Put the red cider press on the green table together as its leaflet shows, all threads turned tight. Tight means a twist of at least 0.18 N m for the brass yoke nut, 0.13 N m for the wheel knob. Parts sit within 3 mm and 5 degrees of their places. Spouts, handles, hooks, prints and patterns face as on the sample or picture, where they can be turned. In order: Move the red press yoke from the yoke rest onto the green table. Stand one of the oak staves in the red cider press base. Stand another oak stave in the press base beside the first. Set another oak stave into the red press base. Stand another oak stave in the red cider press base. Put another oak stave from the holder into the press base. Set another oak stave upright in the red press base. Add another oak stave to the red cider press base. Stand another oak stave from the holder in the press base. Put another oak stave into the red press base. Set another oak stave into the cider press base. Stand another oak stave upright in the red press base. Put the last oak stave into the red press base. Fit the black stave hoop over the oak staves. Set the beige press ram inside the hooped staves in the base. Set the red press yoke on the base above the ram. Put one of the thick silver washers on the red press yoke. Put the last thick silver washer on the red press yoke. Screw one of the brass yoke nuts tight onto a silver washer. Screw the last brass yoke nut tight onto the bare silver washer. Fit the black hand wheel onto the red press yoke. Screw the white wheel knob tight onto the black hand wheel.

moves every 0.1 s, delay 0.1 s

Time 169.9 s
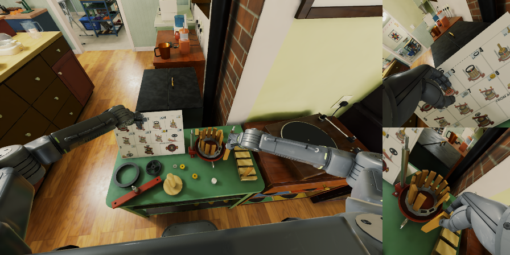C551 R546651338493599489493510599000t512532604i513549605m505538553r491535548l482535543e609582276 L433641365505600502515501401020t512477605i520445606m505444605r492467556l482467550e392579280 E494552

R482493524495477501500r500501499l500500499
R484493525495477500500
R485495526495477499500
R485498524495478499500
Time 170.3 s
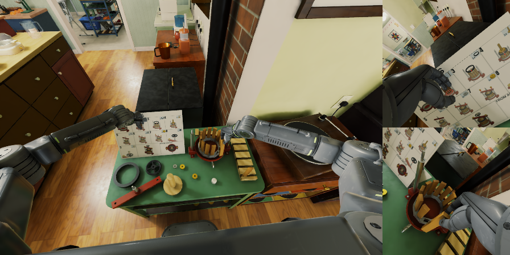C551 R540649345496598481467516593000t512532604i513549605m505538553r491536547l482535543e604581284 L433641365505600502515501401020t512477605i520445606m505444605r492467556l482467550e392579280 E494552

R488505517497484499500
R491511509498490500500
R495510503
hold
